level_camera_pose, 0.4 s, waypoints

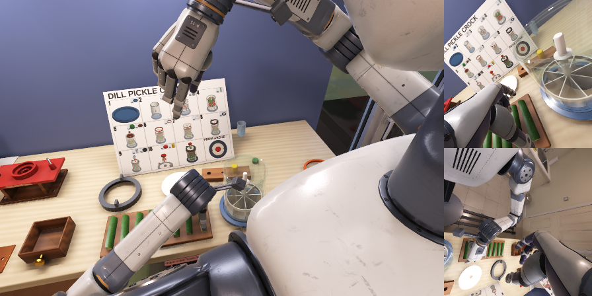R -73 205 403, -26 90 35, -44 21 -87, 39, tips 15 13 127, 22 84 128, 5 49 110, -10 40 66, -21 39 59. L -76 564 424, 0 100 1, 24 1 -97, 72, tips 15 12 123, 15 -105 124, 6 -44 75, -10 -40 67, -21 -39 59. Base. Camera 621, -1 63 78, 100 2 0
R482551351474590535456521413039t500500500i500500500m500500500r500500500l500500500 L481641356500600501524501403072t500500500i500500500m500500500r500500500l500500500 B500500500

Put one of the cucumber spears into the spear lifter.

R482551351474590535456521413071t500475496i493522496m501493467r500499500l500500499 L481641356500600501524501403071r500500499
